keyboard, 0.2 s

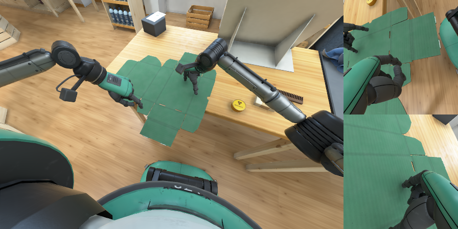R 69 435 375, 6 99 -13, -40 15 91, 65, tips 15 -8 124, 15 100 125, 6 44 74, -10 40 66, -21 39 60. L -206 383 245, -23 97 -1, -97 -23 -7, 0, tips 32 -78 94, 28 -110 121, 5 -41 64, -10 -38 59, -22 -37 55. Base. Head 12 50. Camera 458, -4 89 45, 100 5 0

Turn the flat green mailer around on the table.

R> x1 L> d29 f2 s14 e4 j1
